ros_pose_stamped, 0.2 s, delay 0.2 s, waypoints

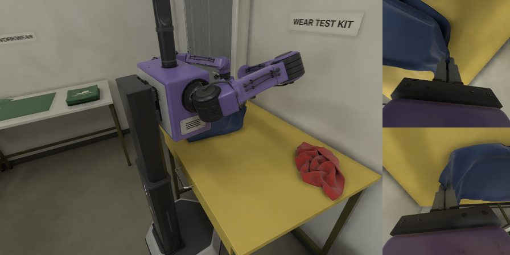R 480 35 977, 12 23 -96, -99 10 -10, 6. L 496 170 976, 8 -22 -97, 99 -10 10, 9. Base. Camera -258 -740 1502, 39 75 -53, 86 -50 -8
right_pose: {position: {x: 0.4803, y: 0.0348, z: 0.9773}, orientation: {x: -0.667, y: 0.733, z: 0.048, w: 0.124}}
right_gripper: {position: 0.0063}
left_pose: {position: {x: 0.4958, y: 0.1696, z: 0.9762}, orientation: {x: 0.742, y: 0.661, z: -0.045, w: 0.108}}
left_gripper: {position: 0.0085}
base: {forward: 0.0000, left: 0.0000, turn_left: 0.000}

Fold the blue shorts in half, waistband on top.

right_pose: {position: {x: 0.4624, y: 0.0406, z: 0.9824}, orientation: {x: -0.669, y: 0.731, z: 0.027, w: 0.130}}
right_gripper: {position: 0.0043}
left_pose: {position: {x: 0.4804, y: 0.1745, z: 0.9835}, orientation: {x: 0.742, y: 0.658, z: -0.029, w: 0.121}}
left_gripper: {position: 0.0049}
